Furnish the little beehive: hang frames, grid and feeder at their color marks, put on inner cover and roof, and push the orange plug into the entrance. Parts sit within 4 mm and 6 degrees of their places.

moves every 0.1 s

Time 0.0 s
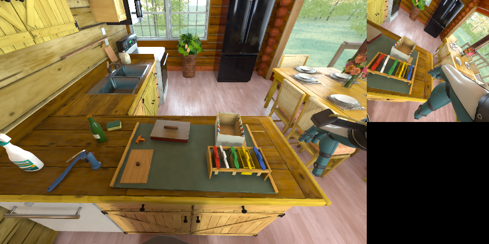C541 R587580309500600500536500593096t515488623i521606624m504606625r487607622l472604602e590486219 E519540

R498499500
Rm500498500
Ri498500500m500481499r500489501l500498501
R499498501i496500500m500456485r500458494l502476507
Ri495500500m502444462r502436467l506446496
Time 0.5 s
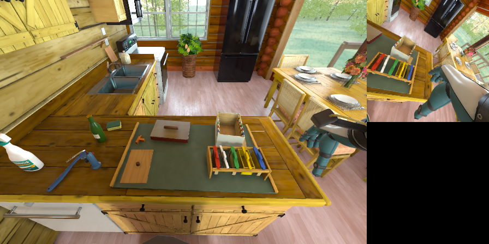C541 R587580309500600500536500593086t515488623i518605624m504573618r487578620l473590608e590486219 E519540

Rm502458456r503448447l507438468
Ri498500500m502481468r502475456l504462454
Rr501496479l502488462
Rm500499494r500500495l500500484
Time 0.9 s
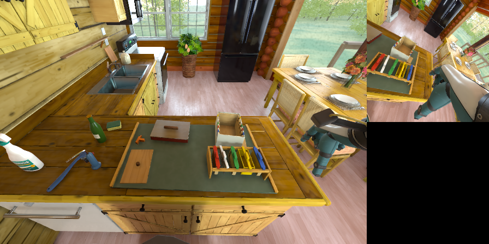C541 R587580309500600500536500593071t515488623i516605624m506543578r490539571l478539563e590486219 E519540

Rm500500495r500501495l501500494
hold
R499498501
R500497501501500500500
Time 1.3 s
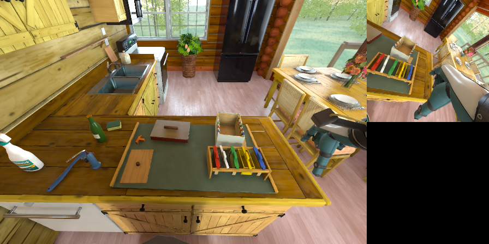C541 R587580309500600500536500593072t515488623i516605624m506543574r490540567l479539559e590486219 E519540

R502495502502500500500
R504494502503500500500
R505492503503500500500
R506491504504500500500
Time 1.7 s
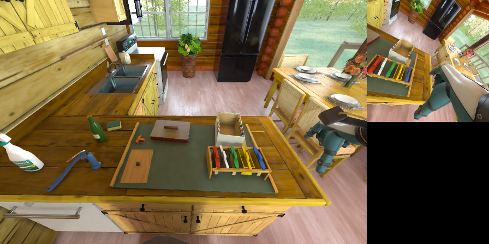C541 R590578310499600504536496593072t515488623i516605624m506543574r490540567l479539559e593489216 E519540

R508489505504501500500
R510488505505501500500
R511487505506501500500
R513486505507500500500
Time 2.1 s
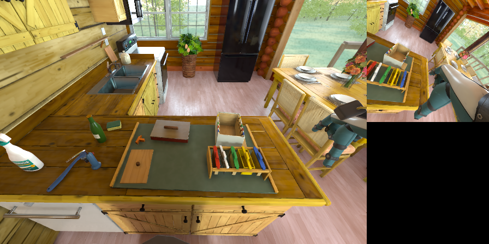C541 R595573312499599512537489592072t515488623i516605624m506543574r490540567l479539559e598493211 E519540

R514486504507501500500
R516486504507501500500
R517485504507502500500
R518485504507502500500
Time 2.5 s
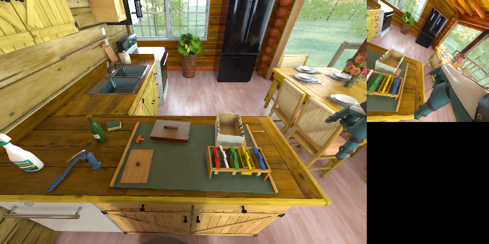C541 R602568314500598522538480590072t515488623i516605624m506543574r490540567l479539559e605502205 E519540

R519486503508502500500
R521487503508502500500
R522488502508502501500
R523489502508503501500
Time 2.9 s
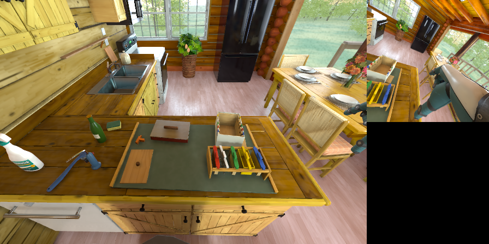C541 R611563315499594533541470586072t515488623i516605624m506543574r490540567l479539559e612515198 E519540

R522491502508503501500
R522493501508503502500
R522495501507503502500
R522498502507504502500
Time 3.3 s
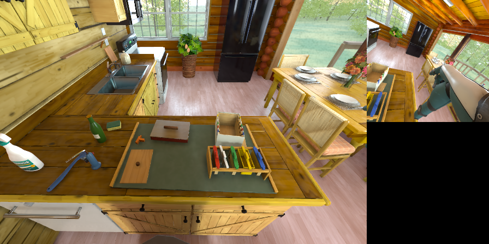C541 R621561315499590543546462581072t515488623i516605624m506543574r490540567l479539559e618533194 E519540

R521500503506504503500
R519503503506503503500
R517506504506503503500
R515509506505503504500e502558510
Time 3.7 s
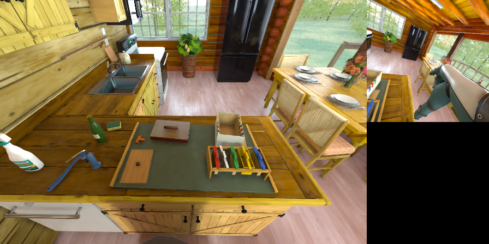C541 R629563316497586551551458575072t515488623i516605624m506543574r490540567l479539559e621555196 E519540

R513511508504502505500e499551514
R511512510504501504500
R508515511503501504500
R505517513502501503500
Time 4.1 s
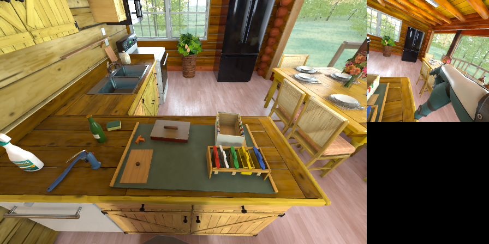C541 R633569320492583555555457572072t515488623i516605624m506543574r490540567l479539559e619575203 E519540

R502518514501500503500
R500519516
R497520517500499502500
R492520518500498502500
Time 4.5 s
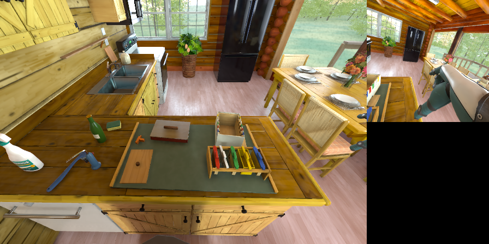C541 R634577326489582556556459572072t515488623i516605624m506543574r490540567l479539559e613593215 E519540

R489520519499497502500
R486520520498497501500
R485522520497497499500
R485524519495496497500
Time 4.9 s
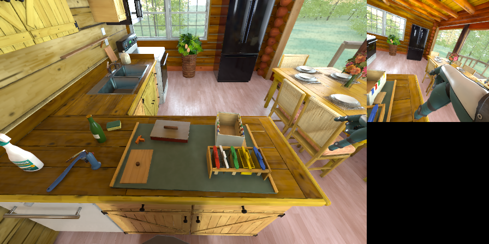C541 R629587334486584552552462576072t515488623i516605624m506543574r490540567l479539559e604606229 E519540

R486527518493496496500
R485529516491495495500
R484529515491495494500
R482529513490494493500
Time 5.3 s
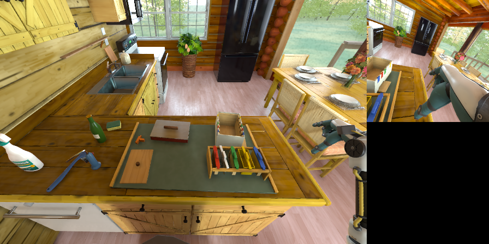C541 R623600340488591540544468584072t515488623i516605624m506543574r490540567l479539559e593613243 E519540

R480528512490493493500
R478526510489492493500
R477526509489492494500
R477524508490492494500
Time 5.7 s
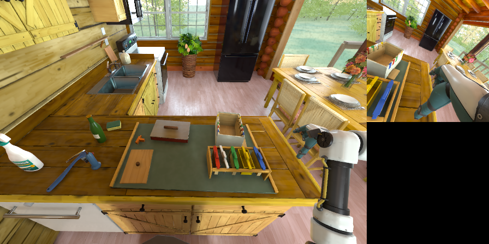C541 R615612344493597525532479592072t515488623i516605624m506543574r490540567l479539559e581617253 E519540

R477522506490492495500
R477520505490491495500
R477517504491491496500
R479514503492492497500
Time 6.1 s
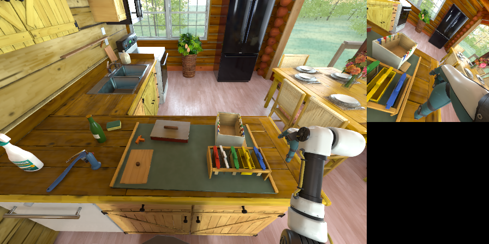C541 R607620346496599511519490598072t515488623i516605624m506543574r490540567l479539559e571618260 E519540

R480512503493493497500
R482510502494493497500
R484508501495494498500
R487505500496495498500
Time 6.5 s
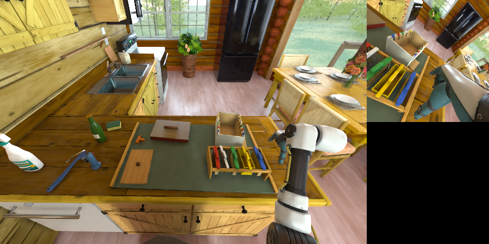C541 R600625347499600502510498599072t515488623i516605624m506543574r490540567l479539559e565617264 E519540

R490503500497496498500
R493501500
R496500500
R498499500500499500500
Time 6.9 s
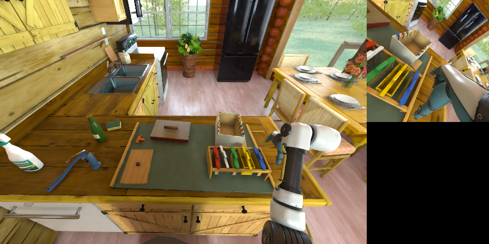C541 R598626347500600500507500600072t515488623i516605624m506543574r490540567l479539559e562617265 E519540

hold
R499498499500500500500
hold
Rt500503501i500497501
R495496501t500505501i500496501
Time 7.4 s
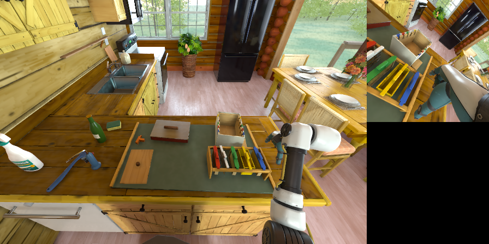C541 R598626347500600500506500600070t515489623i516604624m506543574r490540567l479539559e562617265 E519540

R492495502t500508501i500493501
R485494505t500514501i500486501
R480496508t500513500i500486500
R482500507t500511500i500488500
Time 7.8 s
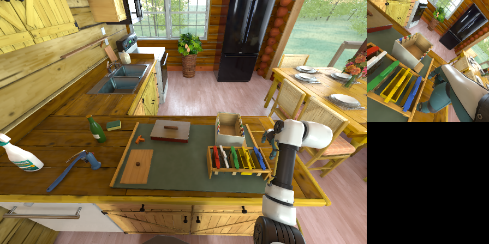C541 R592625350500600500506500600047t515504625i516588625m506543574r490540567l479539559e558617268 E519540

R490504503t499511500i499489500
R497505500t500504500i500496500
R499502499t500513499i500488499m500500498r500501498l500501499
R499500499t500503500i500496500m500500501r500500499l500500501
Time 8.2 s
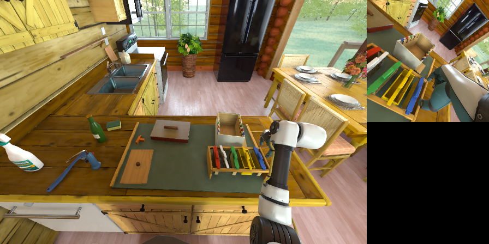C541 R591627350500600500506500600031t515515624i515577625m506543573r490540566l479539559e555617268 E519540

Rt500503500m500500501l500500501
Rt500504500i500494500m500500501l500500501
Rt501515497i501484497m500500497r500501498l500500498
Rt500501500i500501500m500501500r500500501l501500500
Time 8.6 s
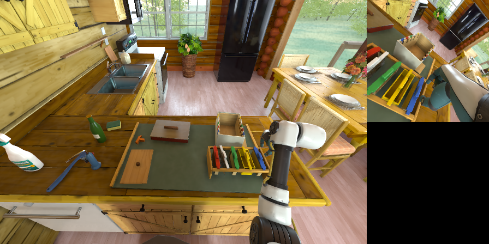C541 R591627350500600500506500600017t515524623i516567624m506543573r490540565l479539559e555617268 E519540

Rm500500501r500500501
Rt499492501l500500501
hold
hold
R498497499
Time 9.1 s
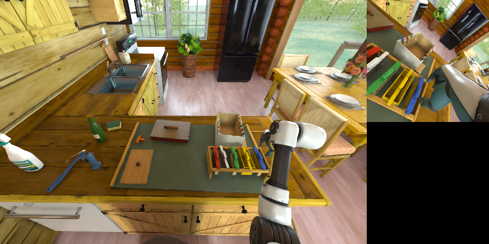C541 R591627350500600500506500600028t515517624i515577625m506543574r490540566l478539560e555617268 E519540

R497497499
hold
R498498499
hold
hold
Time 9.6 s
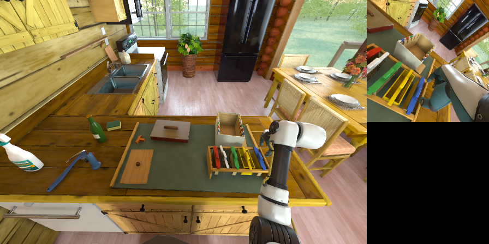C541 R591627350500600500506500600029t515517624i515577625m506543574r490540566l478539560e555617268 E519540

R499503499
R499509500
R499517500
R500523500500499500500
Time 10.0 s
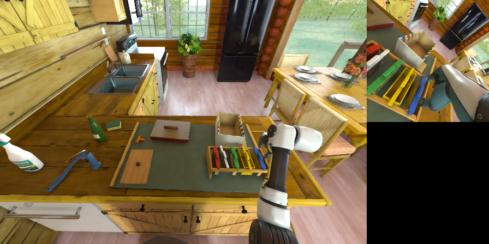C541 R591632350500600500506500600029t515517624i515577625m506543574r490540566l478539560e555618267 E519540

R500520499
R499514499
hold
R498501499
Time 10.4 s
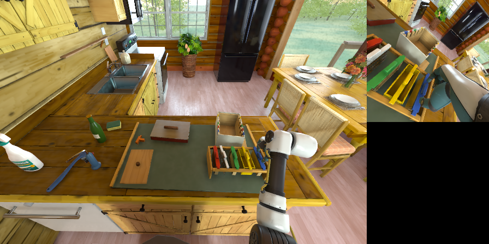C541 R591638350500600500506500600029t515517624i515577625m506543574r490540566l478539560e554620264 E519540

hold
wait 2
R499500500
R499501500
R499502499
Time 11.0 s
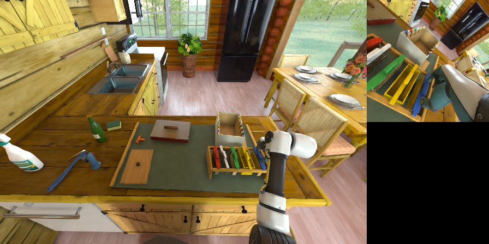C541 R591638350500600500506500600029t515517624i515577625m506543574r490540566l478539560e554620264 E519540

R499501499
R499501499
R499501500
R499502499
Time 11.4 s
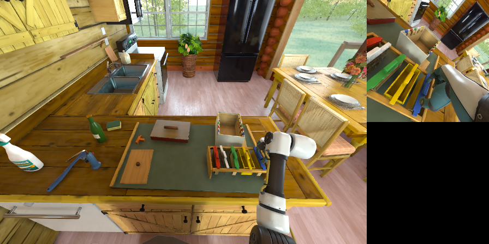C541 R591639350500600500506500600028t515517624i515577625m506543574r490540566l478539560e554621264 E519540

R498502499
R499498499
Ri500501500
hold
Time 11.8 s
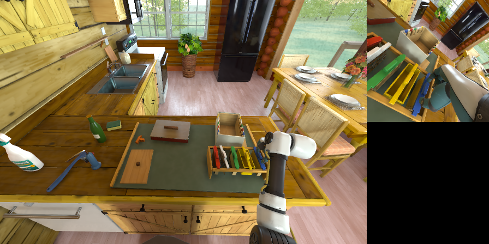C541 R591639350500600500506500600029t515516624i515577625m506543574r490540566l478539560e554621264 E519540

hold
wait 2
R498498499t501512500i500488500
R498497499
Rt500511500i500488500
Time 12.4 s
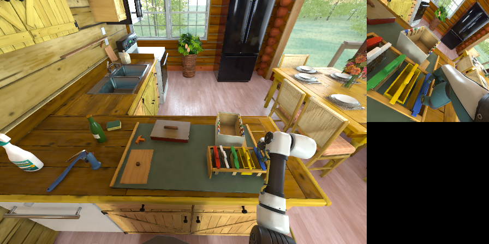C541 R591639350500600500506500600019t515523625i515571626m506543574r490540566l478539560e554621264 E519540

Rt500500499i500498500
Rt500504499i501493498m500500499r500500499l501500499
Rt501509498i502489497m500500497r500500497l501500497
Rt501512498i501489497
Rt501514497i501489497m500500497r500500497l501500497
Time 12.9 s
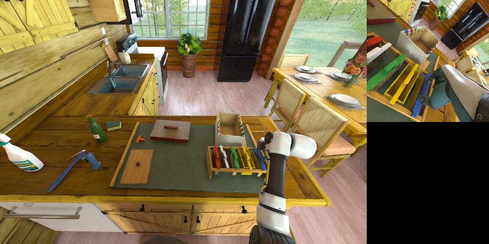C541 R591639350500600500506500600019t515522624i516569625m506543572r490540564l479539557e554621264 E519540

Rt501513497m500500497r500500497l501500497
R499495500m500500497
R499490500m500500497r500500497l500500498
R499479500m500500497r500500497l500500498
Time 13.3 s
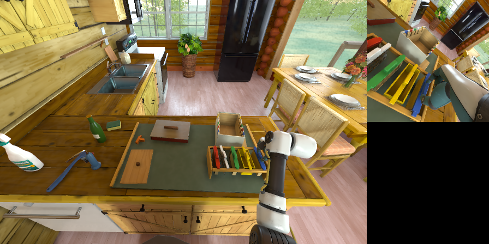C541 R591638350500600500506500600018t515523624i515570625m506543568r490540561l479539555e554620264 E519540

R498467499
R499456499i502488498m500500497r500501498l500501498
R500450498500499500500
R509451495500496500500
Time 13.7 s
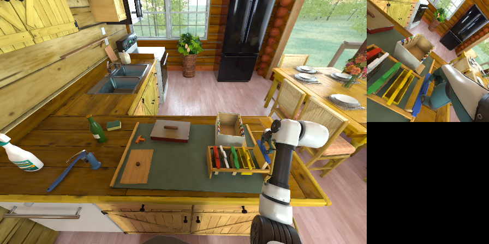C541 R591622350500600500505500600018t515524624i516570626m506543565r490540558l479540552e557616269 E519540

R523460489500491500500t501511498i501487497m500501498r499501499l500501499
R532472485500487500500
R533481484500487500500
R526488487500489500500m500501499r500501499l500501499
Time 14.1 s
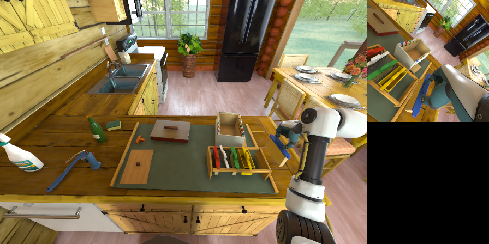C541 R602610345500600500490500600019t515523624i515570626m506544563r490541557l478541551e573610268 E519540

R517492491500493500500
R507495496500496500500
R502496498
hold
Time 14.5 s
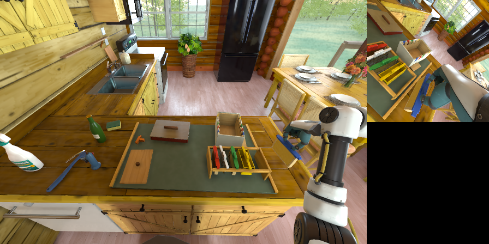C541 R607609343500600500483500599019t515523624i515570626m506545563r490542556l478542551e580608266 E519540

R499498499
hold
hold
B499499507
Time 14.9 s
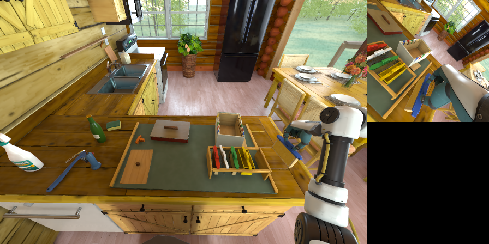C541 R608609342500600500483500599019t515523624i515570626m506545563r490542556l478542551e580608266 E519540

B498498518
B497496531
B497495542
B496494553
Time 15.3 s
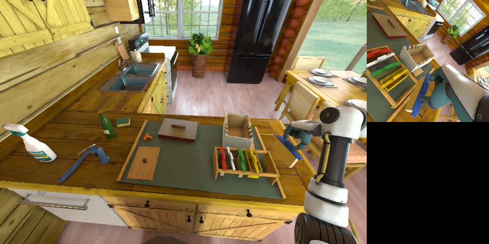C541 R608609342500600500483500599019t515523624i515570626m506545563r490542556l478542551e580608266 E519540

B495493562
B494492568
B494491574
B494491574
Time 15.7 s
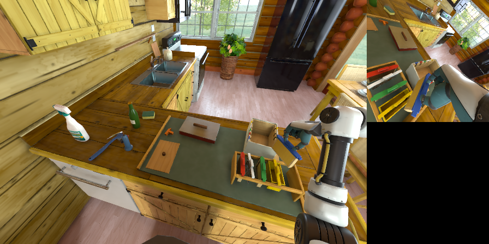C541 R608609342500600500483500599019t515523624i515570626m506545563r490542556l478542551e580608266 E519540

B494491576
B494491573
B494492569
B494493563
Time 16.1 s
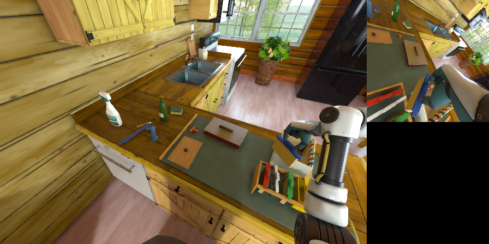C541 R607609342500600500483500599019t515523624i515570626m506545563r490542556l478542551e580608266 E519540

B495494553
B497495543
B498496531
B498497519
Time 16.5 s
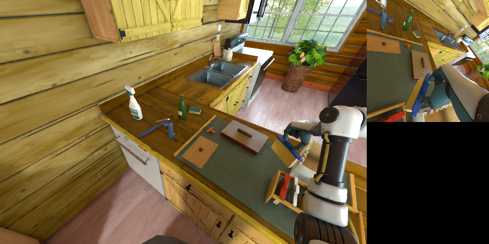C541 R607609343500600500483500599019t515523624i515570626m506545563r490542556l478542551e580608266 E519540

B499499508
hold
hold
hold
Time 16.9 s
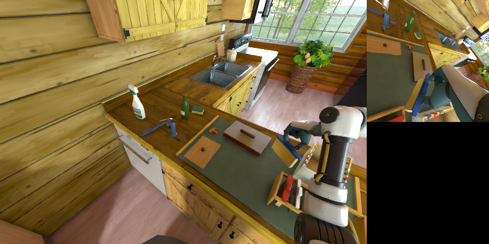C541 R607609342500600500483500599019t515523624i515570626m506545563r490542556l478542551e580608266 E519540

hold
hold
E497500
E481500
